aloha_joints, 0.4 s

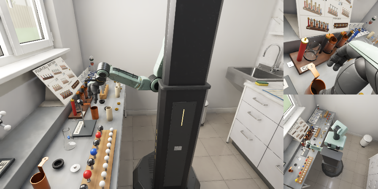R joints -102 12 103 -33 -94 66, 69 545 153, -6 12 -99, 87 50 0, 64, tips 20 15 149, 31 98 150, 8 98 150, -13 48 80. Torso joints 739. Base. Camera -859 279 627, 90 -6 -44, -7 -100 1
[-1.773, 0.218, 1.799, -0.571, -1.647, 1.145, 0.55, 0.020, 0.015, 0.149, 0.031, 0.098, 0.150, 0.008, 0.098, 0.150, -0.013, 0.048, 0.080, 0.739, 0.000, 0.000, 0.000]

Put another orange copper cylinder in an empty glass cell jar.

[-1.773, 0.218, 1.799, -0.570, -1.648, 1.145, 0.55, 0.020, 0.015, 0.149, 0.031, 0.098, 0.150, 0.008, 0.097, 0.150, -0.013, 0.048, 0.079, 0.739, -0.015, 0.000, -0.003]
